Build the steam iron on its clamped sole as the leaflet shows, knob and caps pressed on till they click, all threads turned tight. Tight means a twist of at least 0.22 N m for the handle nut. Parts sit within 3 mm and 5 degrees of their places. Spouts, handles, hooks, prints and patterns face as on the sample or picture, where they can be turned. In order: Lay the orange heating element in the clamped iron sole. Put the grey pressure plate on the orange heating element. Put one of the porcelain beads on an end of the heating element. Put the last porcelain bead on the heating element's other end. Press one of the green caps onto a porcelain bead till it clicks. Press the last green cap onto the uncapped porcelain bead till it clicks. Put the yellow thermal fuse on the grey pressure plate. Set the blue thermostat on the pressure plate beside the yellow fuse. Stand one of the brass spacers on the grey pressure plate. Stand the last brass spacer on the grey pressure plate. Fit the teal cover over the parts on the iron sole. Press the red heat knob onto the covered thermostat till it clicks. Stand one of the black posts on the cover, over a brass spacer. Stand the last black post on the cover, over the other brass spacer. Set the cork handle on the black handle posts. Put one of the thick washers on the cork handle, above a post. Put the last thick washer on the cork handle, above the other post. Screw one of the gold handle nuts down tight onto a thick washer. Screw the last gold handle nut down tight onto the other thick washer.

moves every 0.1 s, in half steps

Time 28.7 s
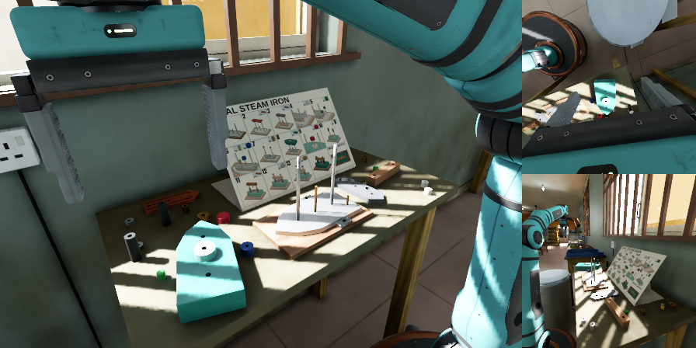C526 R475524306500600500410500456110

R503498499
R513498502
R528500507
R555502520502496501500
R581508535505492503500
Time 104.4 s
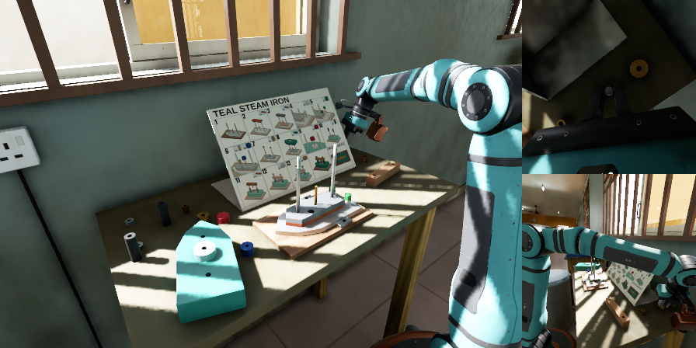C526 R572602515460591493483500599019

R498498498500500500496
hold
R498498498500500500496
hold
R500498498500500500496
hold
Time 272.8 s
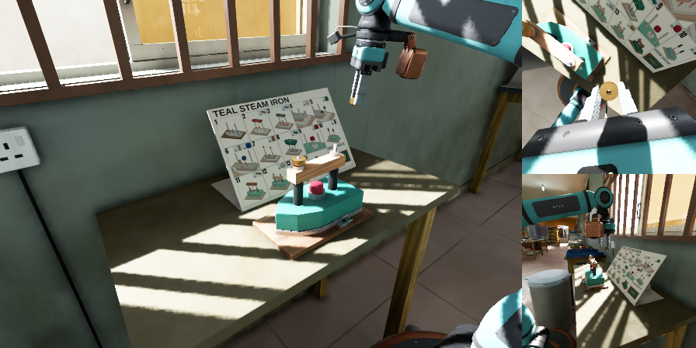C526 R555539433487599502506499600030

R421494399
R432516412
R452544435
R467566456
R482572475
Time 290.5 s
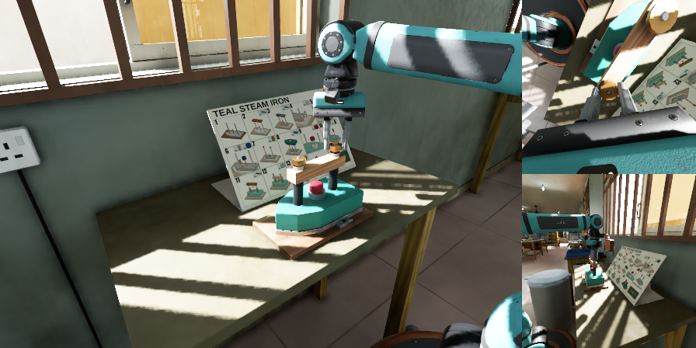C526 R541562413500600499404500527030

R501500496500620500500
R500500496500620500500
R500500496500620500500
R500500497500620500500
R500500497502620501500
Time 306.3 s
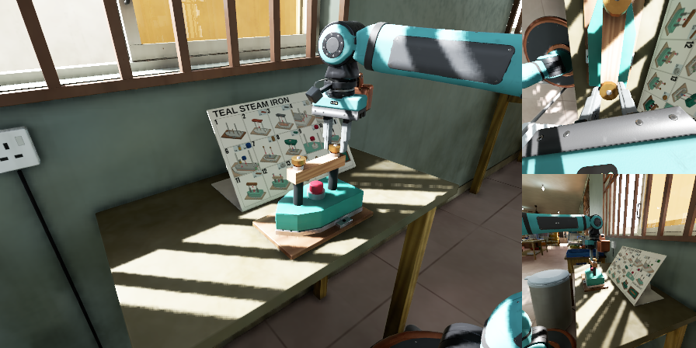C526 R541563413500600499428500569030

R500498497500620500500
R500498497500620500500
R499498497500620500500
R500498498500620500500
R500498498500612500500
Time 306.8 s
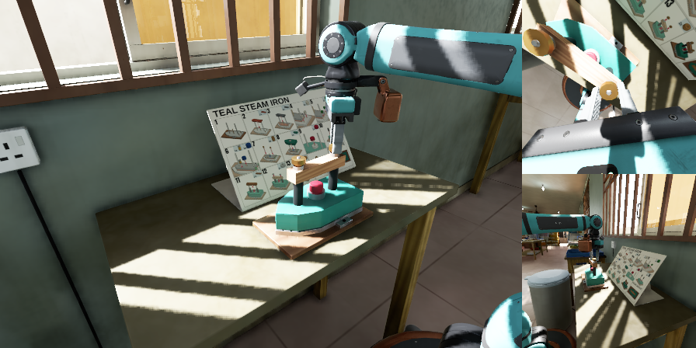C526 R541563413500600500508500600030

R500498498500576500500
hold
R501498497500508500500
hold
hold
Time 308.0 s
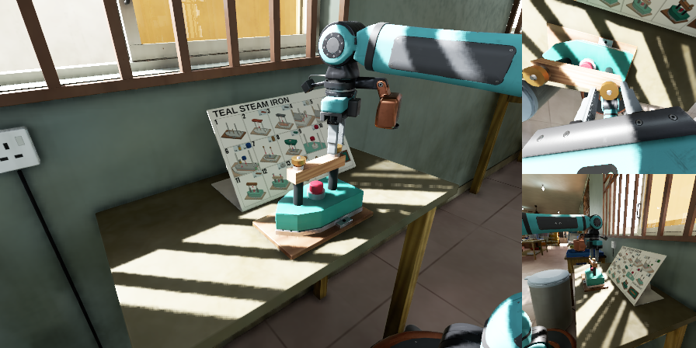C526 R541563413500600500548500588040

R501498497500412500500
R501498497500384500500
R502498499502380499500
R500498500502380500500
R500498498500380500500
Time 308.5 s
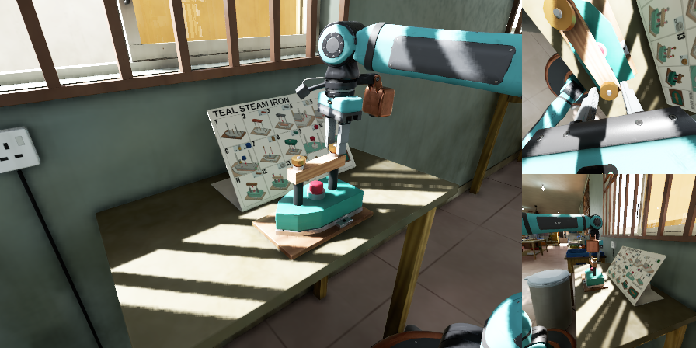C526 R541563413500600500468500595040

R501498498500380500500
R502498497500380500500
R503498497502380501500
R502498499501380502500
R502498499500380500500
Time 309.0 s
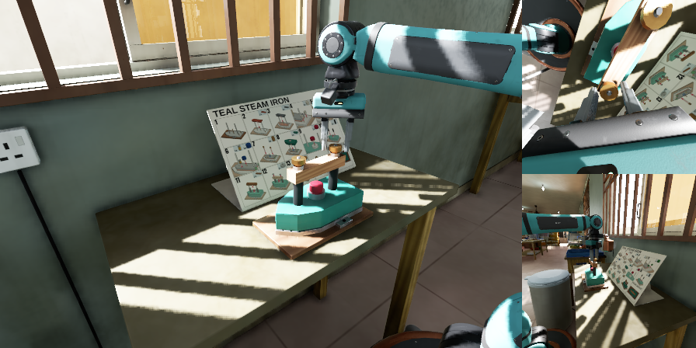C526 R541562413500600500401500516040

R501498498500380500500
R502498498500380500500
R502498498500380500500
R501498498500380500500
R501498498500380500500
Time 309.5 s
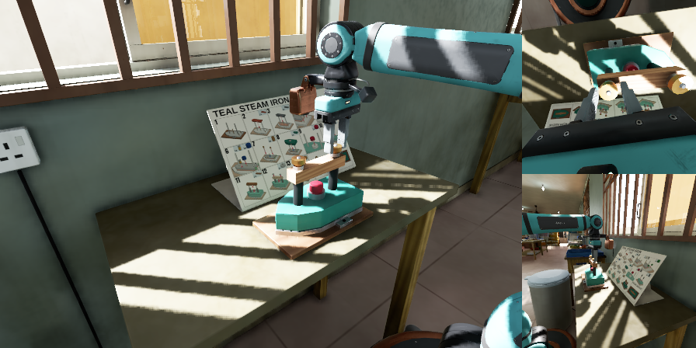C526 R541562413501600500432500427040

R501498498499380502500
R502498499498380501500
R502498499500380500500
R501498498500380500500
R502496498500380500500
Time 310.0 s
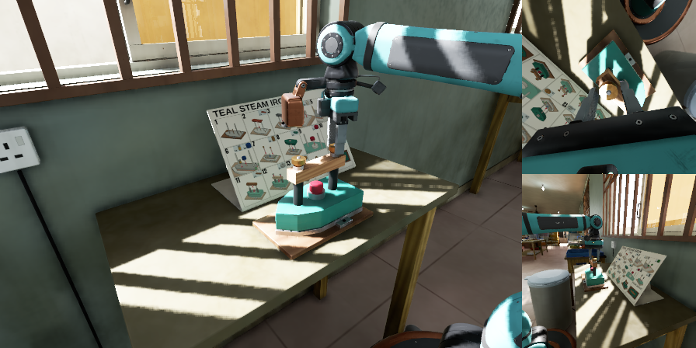C526 R541562413501600500513500401040

R502498498500380500500
R501498498500380500500
R501498498500388500500
R501498498500424500500
R502498499
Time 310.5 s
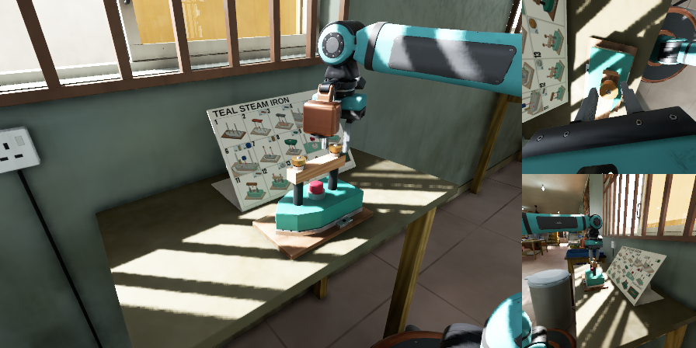C526 R541562413500600501587500450040

R502498499500492500500
hold
hold
R501498497500502500460
hold
R501498497500500500500
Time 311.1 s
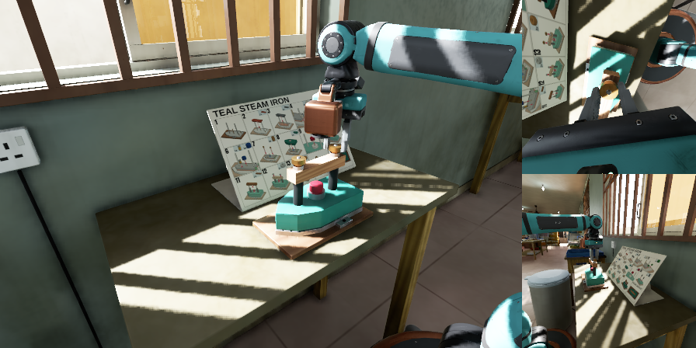C526 R541562413500600501587500451031

hold
hold
hold
R502498499500544500500
R502498499500586500500
R502498499500614500500
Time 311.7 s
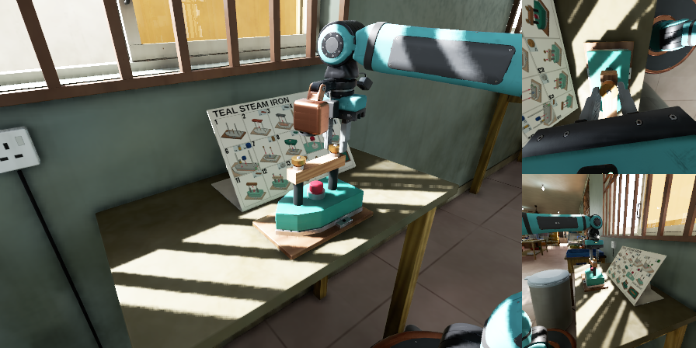C526 R541562413501600500566500424030

R501498499500618500500
R501498498499620502500
R502498496499620502500
R503498497500620502500
R502500496500620502500
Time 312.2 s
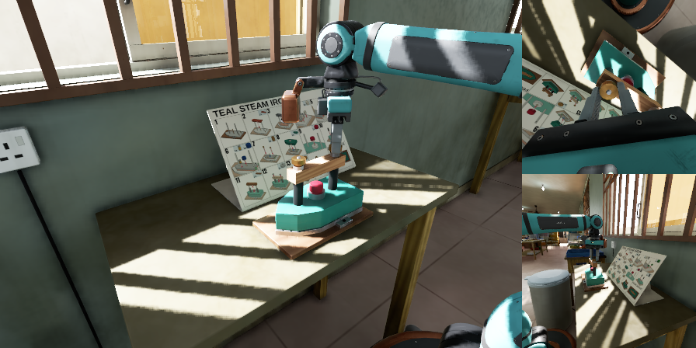C526 R541562413501600500475500403030

R502500498500620502500
R501500497501620502500
R502500496500620500500
R502500496500614500500
R501500496500580500500
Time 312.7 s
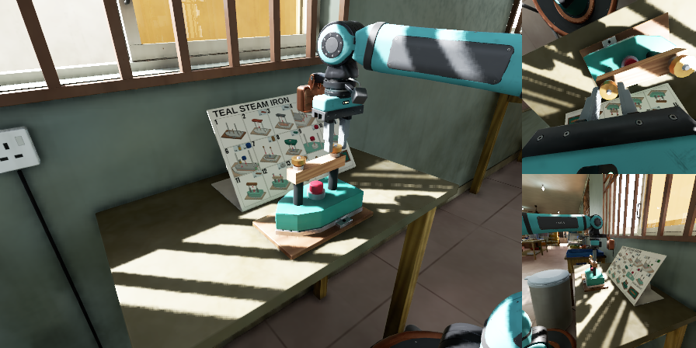C526 R541562413500600500408500461030

R502500496500540500500
hold
hold
R501500496500506500512
hold
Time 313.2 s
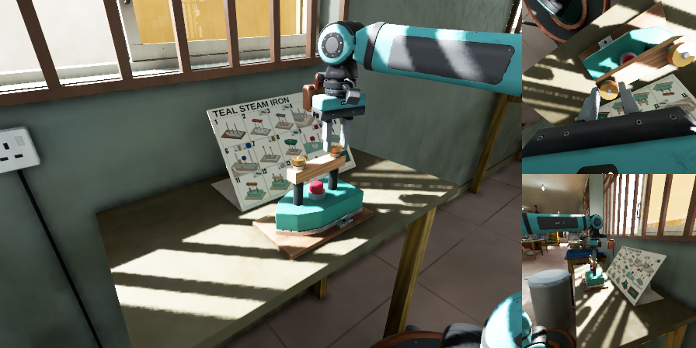C526 R541563413500600500405500470042

hold
R501498498
hold
hold
R501474498
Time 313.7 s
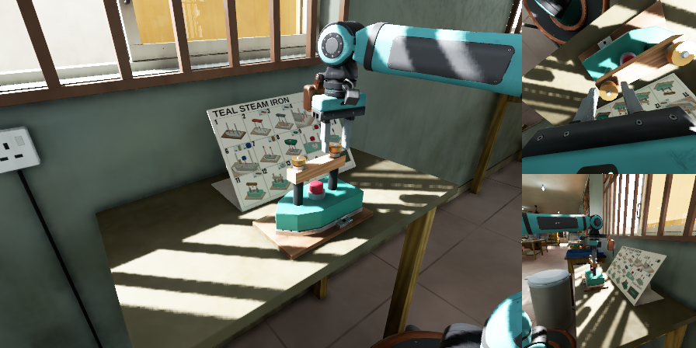C526 R541562413500600500404500471042

R501448498
R499420496
R497410491
R490412472
R484420449
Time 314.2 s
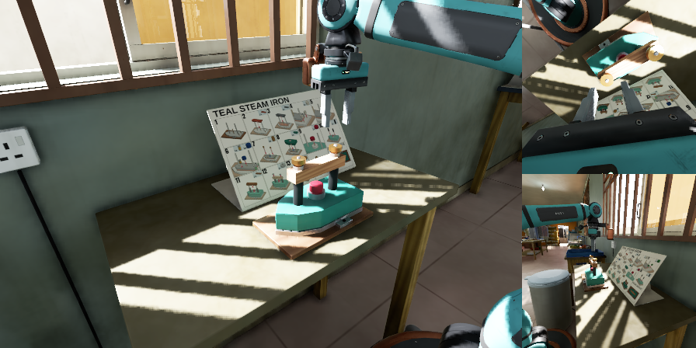C526 R539545410500600500404500471042

R484432422
R488442407
R496460415
R502478436
R503502468
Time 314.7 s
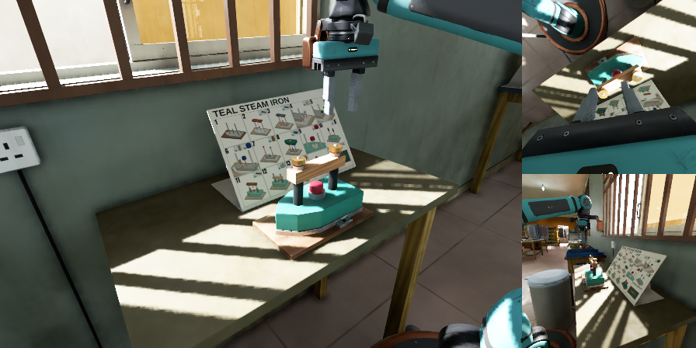C526 R537535394500600500404500471042

R502518488
R501518498
R501512498
R501504498
hold
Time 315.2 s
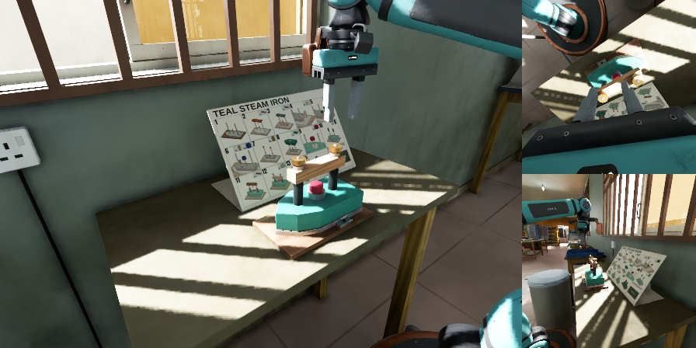C526 R537538393500600500404500471042

hold
hold
hold
hold
hold
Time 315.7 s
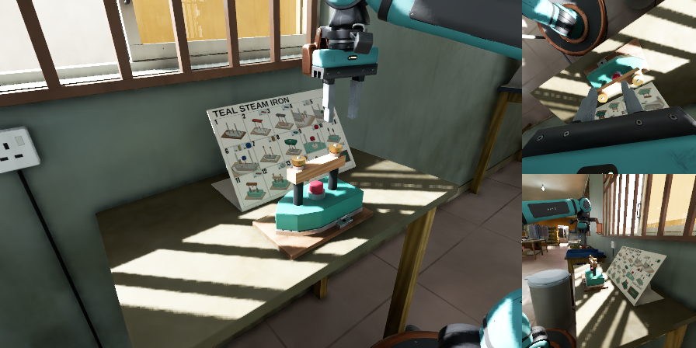C526 R537538393500600500404500471042

hold
hold
hold
hold
hold
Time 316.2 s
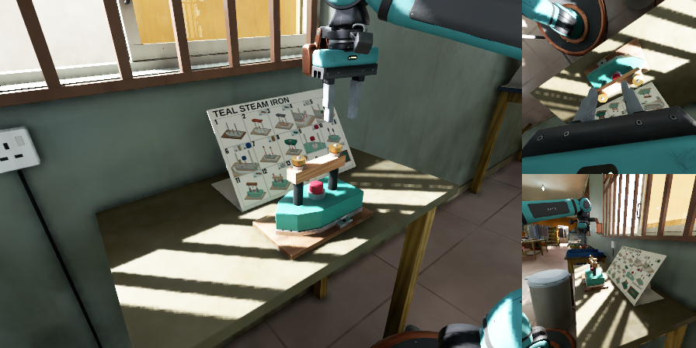C526 R537538393500600500404500471042

done
